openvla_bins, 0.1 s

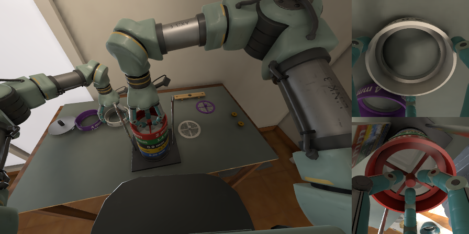R -93 12 443, 0 68 73, 24 71 -66, 25, tips 0 -21 146, 18 10 146, -18 10 146. L -313 -14 682, 0 68 73, 93 26 -25, 119, tips 0 69 148, 59 -33 147, -58 -33 147. Base. Head -3 47. Camera 537, 0 -68 -73

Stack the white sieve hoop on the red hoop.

128 119 118 128 128 128 51 128 128 128 128 128 128 128 129 128 128 128 127 128 128 128 186 128 128 128 129 127 128 128 128 128 128 128 128 128 128
